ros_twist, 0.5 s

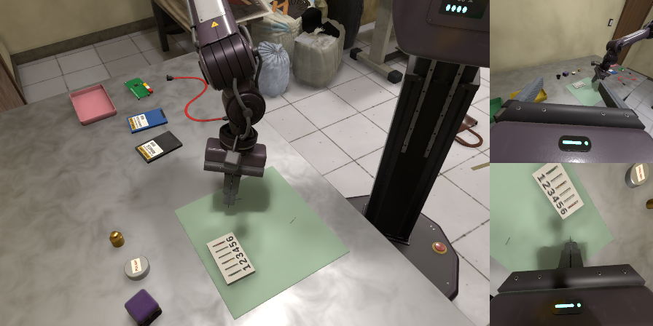R 398 -354 49, 26 -9 -96, 34 -92 18, 1. L 482 98 323, 25 -95 -18, -96 -26 2, 110. Camera 815 -111 624, -64 -31 -71, -39 92 -5

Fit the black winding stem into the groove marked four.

right_twist: {linear: {x: 0.058, y: 0.028, z: 0.002}, angular: {x: 0.19, y: -0.10, z: -0.71}}
right_gripper: {position: 0.005}
left_twist: {linear: {x: 0.000, y: 0.000, z: 0.000}, angular: {x: 0.00, y: 0.00, z: 0.00}}
left_gripper: {position: 0.110}
